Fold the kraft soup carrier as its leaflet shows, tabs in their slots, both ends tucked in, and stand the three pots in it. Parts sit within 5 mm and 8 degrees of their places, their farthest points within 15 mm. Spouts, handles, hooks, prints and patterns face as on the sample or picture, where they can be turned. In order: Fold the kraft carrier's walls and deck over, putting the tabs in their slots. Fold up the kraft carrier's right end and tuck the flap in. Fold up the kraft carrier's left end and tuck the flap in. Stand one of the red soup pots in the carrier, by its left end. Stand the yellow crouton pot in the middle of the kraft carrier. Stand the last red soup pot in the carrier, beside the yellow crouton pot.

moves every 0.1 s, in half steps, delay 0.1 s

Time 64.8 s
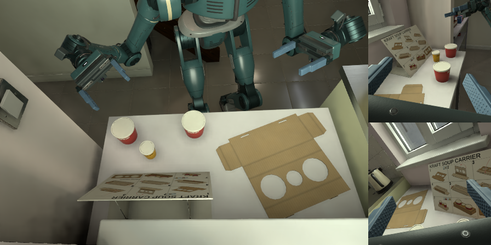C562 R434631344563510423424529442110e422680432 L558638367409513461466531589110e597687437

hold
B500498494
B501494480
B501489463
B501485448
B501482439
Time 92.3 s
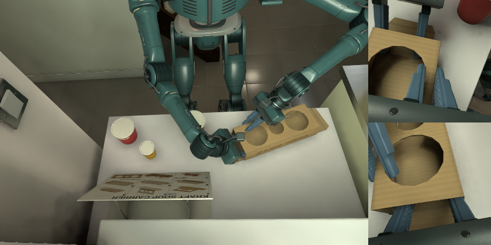C562 R534699330568568527537500407049e460658381 L535694344439576477468502595015e627633399

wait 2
L500514498
L503514492
L503514486
L505514482
L505514478
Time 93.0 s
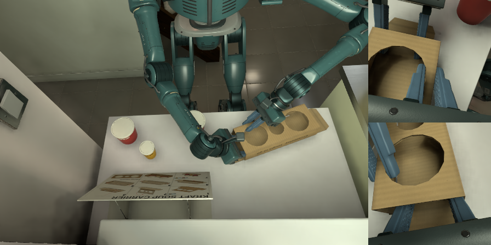C562 R534699330568568526536499407049e460658380 L535694344439576479468501595015e626633399

L508516476
L505518484
L498518496
L498524500
L498532500
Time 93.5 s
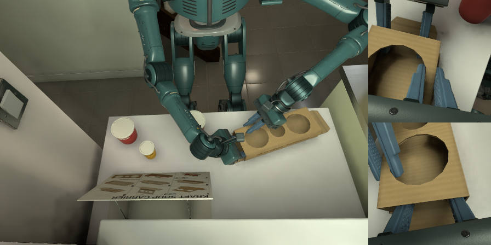C562 R534699329568568526536500407049e460658380 L535695343438576479469501595015e626634398

L498534500
hold
hold
R500520502 L500518500
R500514502 L502506500503502492512
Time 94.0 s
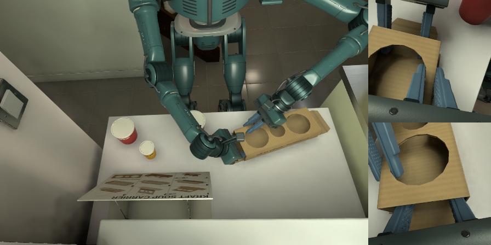C562 R534699329568568526536500407049e460657380 L535695343437575478469502595014e626634399

R500512502 L502502500
hold
hold
L504496498
L528468506
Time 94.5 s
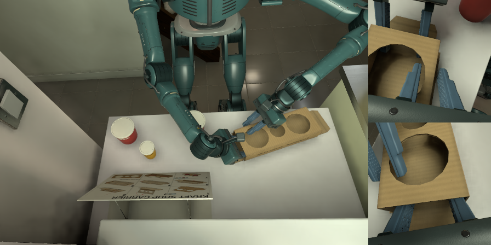C562 R534699329568569526536500407049e460658380 L535695343439577479470502595026e626634399

L557442516500500502527
L583456519504502504500
L593488518508504507500
L589508514510504507500
L574512509508504507500
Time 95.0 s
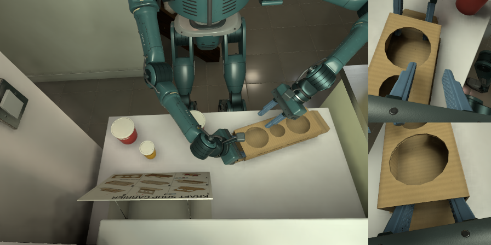C562 R534699329568569526536500407049e460658380 L551686347437576482471499596046e634628411

L542510505506502504500
L516506501
hold
hold
hold
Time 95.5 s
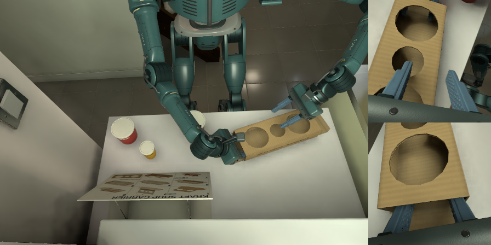C562 R534699329568569526536500407049e460658380 L561688348435574486472494596053e637627416

hold
L498502500
hold
L498502500
hold
L500502500
hold
R488504499498502506500 L492510497
